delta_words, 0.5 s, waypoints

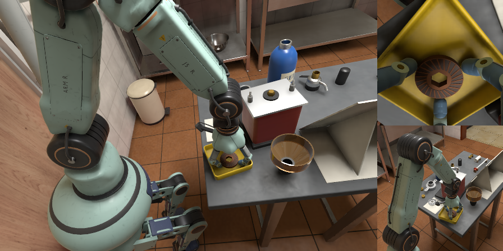R 20 564 349, -1 100 0, 87 1 50, 59, tips 0 -39 147, 32 18 146, -31 18 146. Base. Camera 583, -15 73 66, 98 20 0

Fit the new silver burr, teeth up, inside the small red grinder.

R up 133 away 14 cw 5 open 3t500500500i501501500m498501501
